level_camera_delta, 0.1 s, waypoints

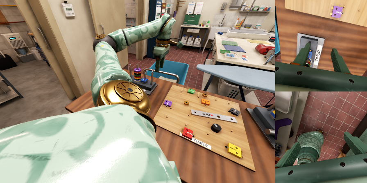R 389 301 -323, 0 100 0, 12 0 -99, 110. L 126 264 556, 1 100 1, -53 1 -85, 52. Base. Head 83 38. Camera 476, 0 62 78, 100 0 0

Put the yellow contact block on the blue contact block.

R500501500 L554517427499499501500 B500500501 E495500
